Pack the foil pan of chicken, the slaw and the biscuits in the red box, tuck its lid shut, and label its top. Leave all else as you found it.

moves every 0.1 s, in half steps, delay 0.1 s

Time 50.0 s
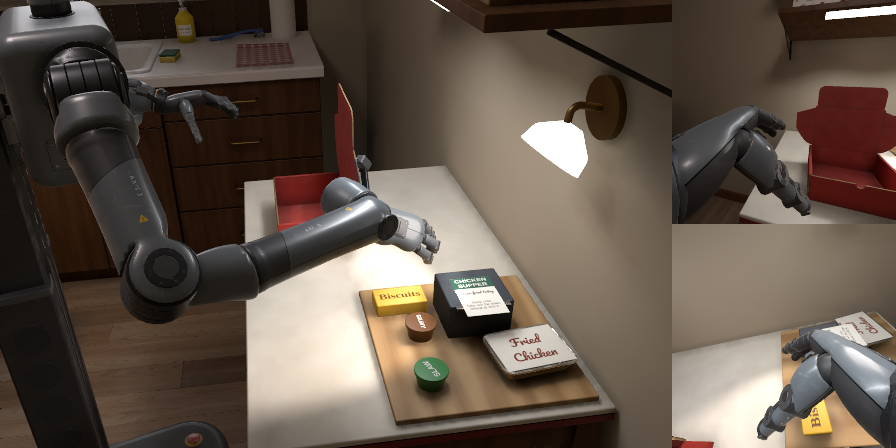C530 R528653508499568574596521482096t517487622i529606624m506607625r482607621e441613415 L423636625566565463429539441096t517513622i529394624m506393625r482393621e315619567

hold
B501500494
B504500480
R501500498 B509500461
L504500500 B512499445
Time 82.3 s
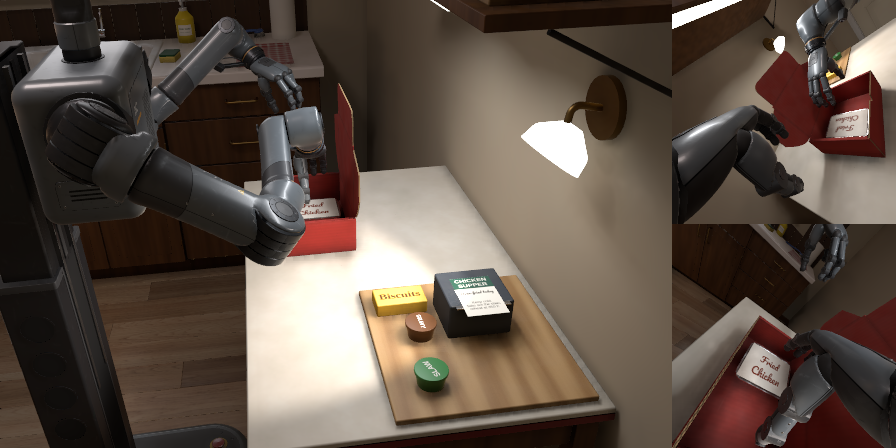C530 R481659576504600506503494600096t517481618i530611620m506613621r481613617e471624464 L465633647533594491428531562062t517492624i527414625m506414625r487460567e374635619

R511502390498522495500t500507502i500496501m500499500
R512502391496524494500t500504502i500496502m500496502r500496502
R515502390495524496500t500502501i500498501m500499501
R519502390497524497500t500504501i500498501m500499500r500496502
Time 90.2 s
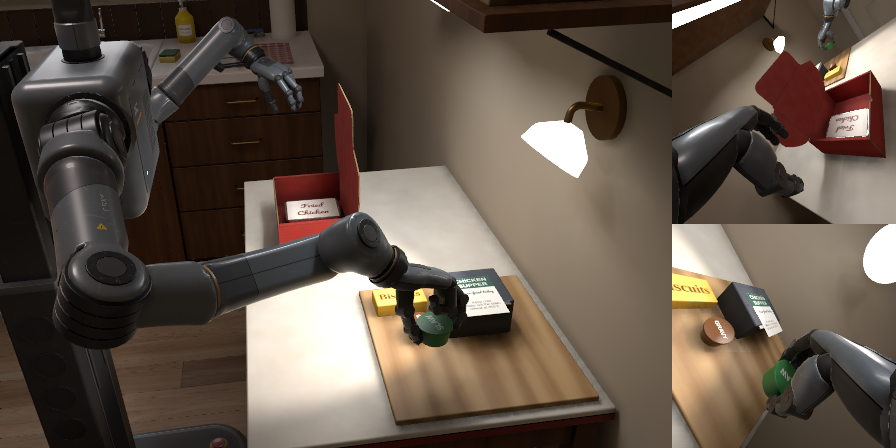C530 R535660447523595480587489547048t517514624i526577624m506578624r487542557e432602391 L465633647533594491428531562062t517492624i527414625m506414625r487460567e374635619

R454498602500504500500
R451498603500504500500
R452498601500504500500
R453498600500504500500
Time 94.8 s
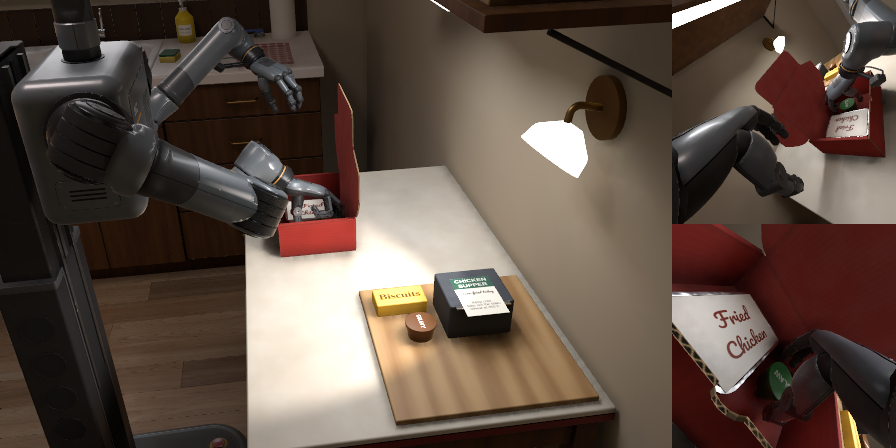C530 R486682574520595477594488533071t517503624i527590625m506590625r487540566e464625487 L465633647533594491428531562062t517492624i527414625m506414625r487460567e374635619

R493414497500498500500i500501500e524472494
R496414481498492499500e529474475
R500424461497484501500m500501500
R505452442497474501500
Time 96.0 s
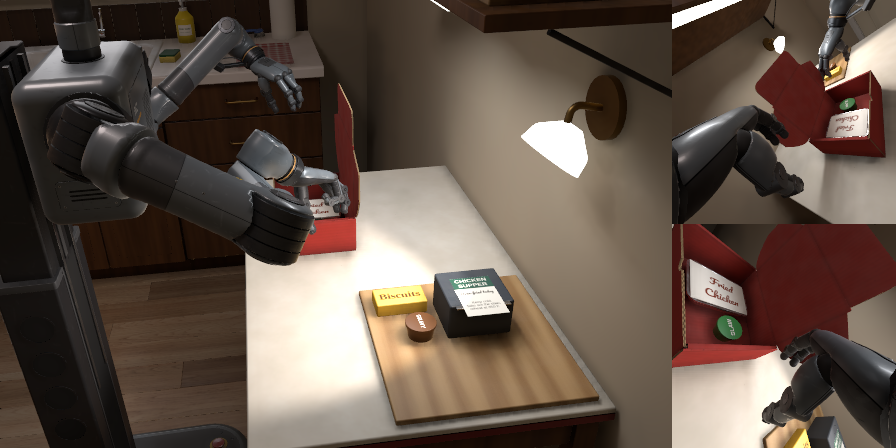C530 R492659539530595488563490577075t517501624i528592625m506592625r487540566e476608438 L465633647533594491428531562062t517492624i527414625m506414625r487460567e374635619

R536502435497464501500
R542502437497466503500
R545502440499466504500
R552502445499466502500
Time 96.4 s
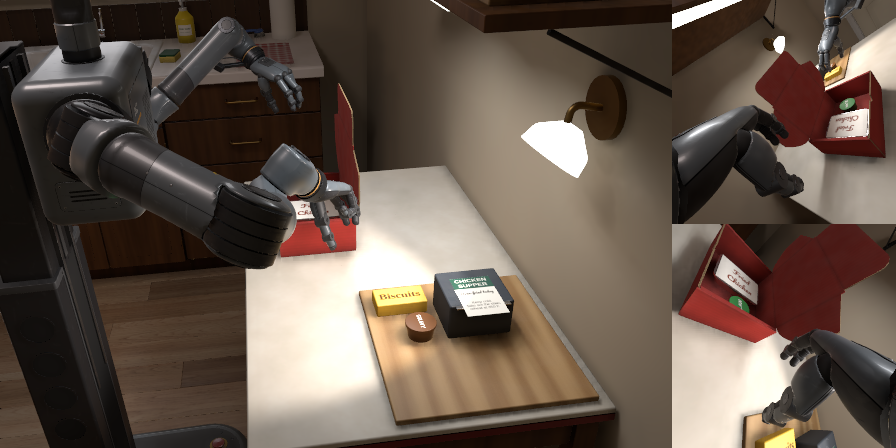C530 R500660525531595494539493592075t517501624i528593625m506593625r487540566e470596419 L465633647533594491428531562062t517492624i527414625m506414625r487460567e374635619

R555504446499466502500
R559504448497466501500
R559502452497466501500e504418506
R545500466500474500500e511426517
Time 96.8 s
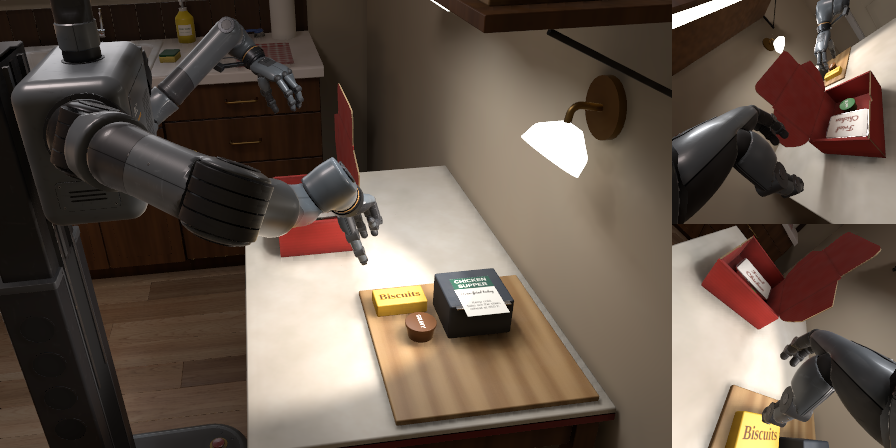C530 R512661513531595501514494599075t517501624i528593625m506593625r487540566e466583411 L465633647533594491428531562062t517492624i527414625m506414625r487460567e374635619

R530498479500484500500e510448519
R518502486499488502500e512456524
R515502489499490502500e515448534
R506508500500486504500e526420570
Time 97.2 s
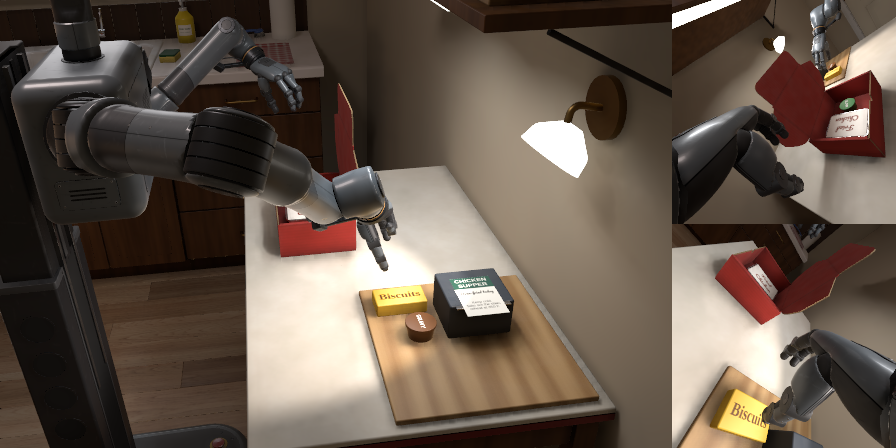C530 R519661509530595505501494600075t517501624i528593625m506593625r487540566e468570415 L465633647533594491428531562062t517492624i527414625m506414625r487460567e374634619

R517504489499488502500e528388610
R542488474498494495500e512414584
R539490470498490495500e504472534
R524504473497486501500e506504511
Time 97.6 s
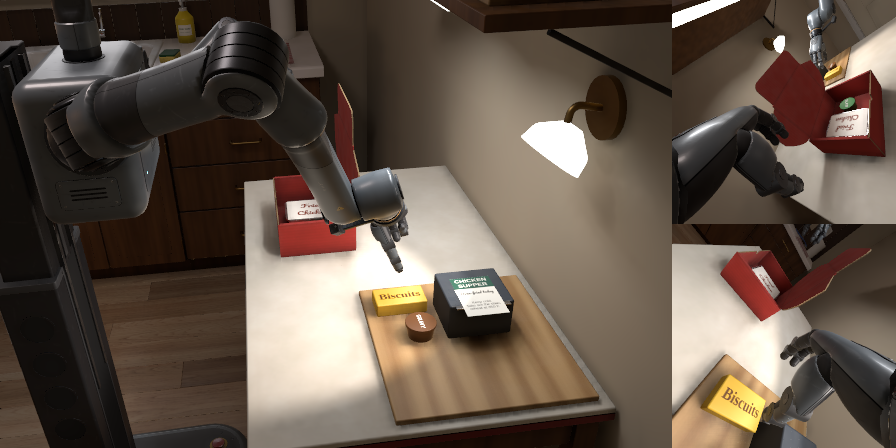C530 R525661506531595508492495600075t517501624i528593625m506593625r487540566e473551432 L465634648533594491428531562062t517492624i527414625m506414625r487460567e374635619

R521506474499486502500e507510505
R521504478499486502500e507514503
R515502489497490501500e504512500
Re503506499
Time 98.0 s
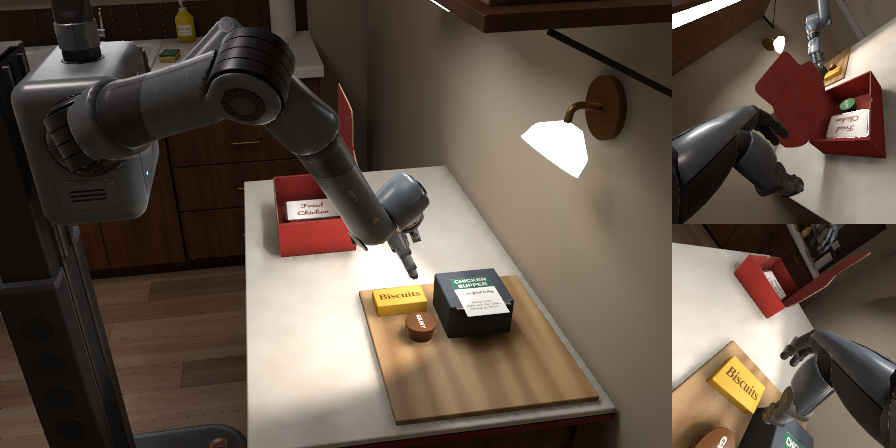C530 R529662501529595510482495598075t517501624i528593625m506593625r487540566e474553434 L465633647533594491428531562062t517492624i527414625m506414625r487460567e374635619

hold
hold
R488530498502502501500
R479558498502504501500e503556465
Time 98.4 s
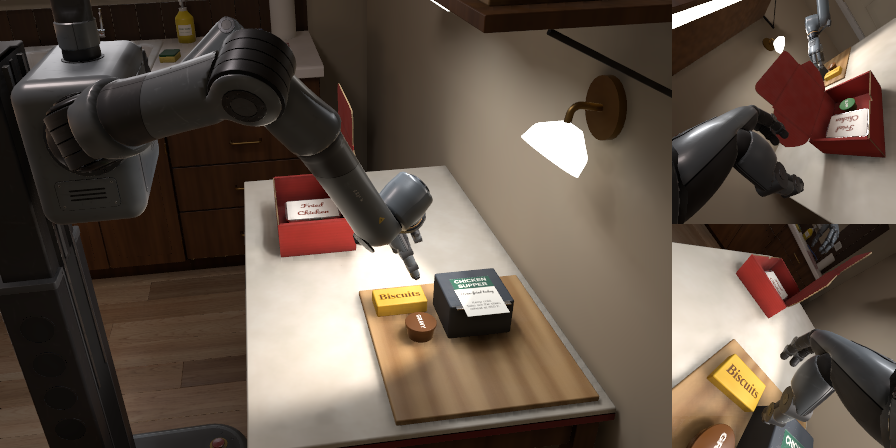C530 R530662501529595510481496598075t517501624i528593625m506593625r487540566e474554434 L465633647533594491428531562062t517492624i527414625m506414625r487460567e374634619

R481566499502504501500e504564467
R490560498503504499500e505556481
R494554500e507550492
R497548501e506544496
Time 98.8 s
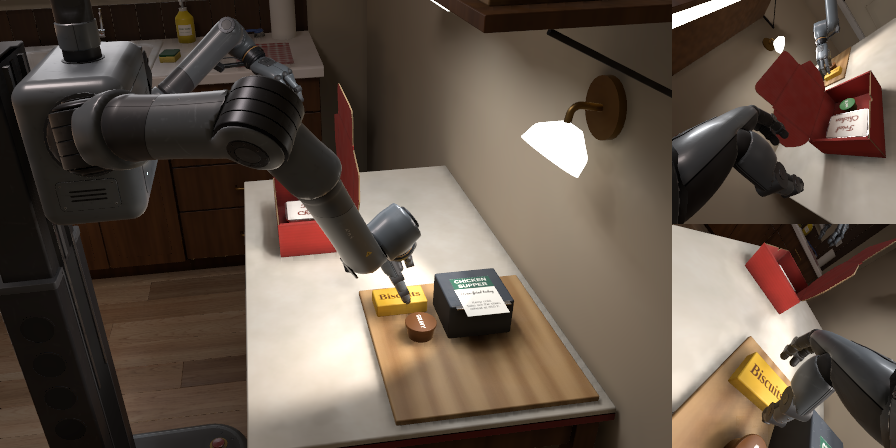C530 R526676500529595510484494599075t517501624i528593625m506593625r487540566e476566428 L465633647533594491428531562062t517492624i527414625m506414625r487460567e374635619

R499538502e506536500
R500528500e503524499
R501516498e502514501
Re500504500
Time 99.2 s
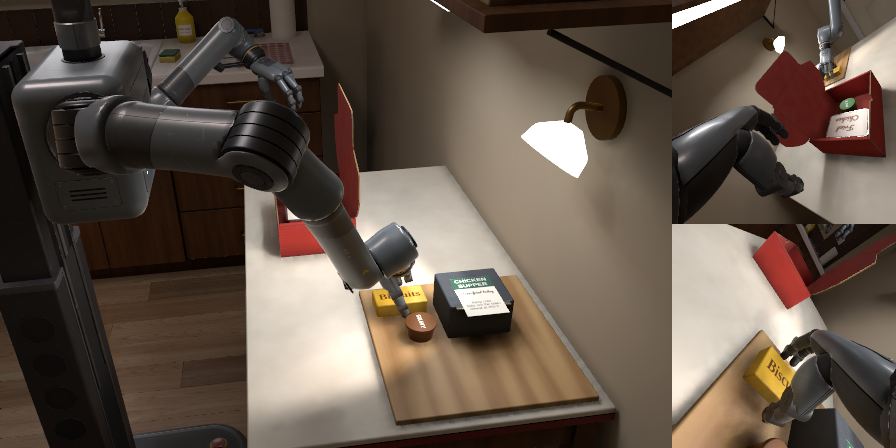C530 R526684500529595510484494599075t517501624i528593625m506593625r487540566e477574428 L465633647533594491428531562062t517492624i527414625m506414625r487460567e374634619

hold
Rt500502500i500497500m500497500
Rt500508500i499492500m500492500
Rt500511500i499488500m500488500
Rt500511500i499488500m500488500
